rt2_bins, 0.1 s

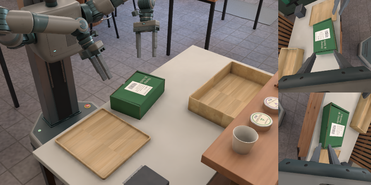R 555 -26 144, 50 16 -85, 81 26 52, 27. L 565 216 171, 43 -38 -82, -89 -34 -31, 77. Base. Camera 1516 -673 927, -60 53 -61, 66 75 -1

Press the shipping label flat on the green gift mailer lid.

0 129 136 115 128 128 128 231 128 128 128 128 128 128 101 128 128 128
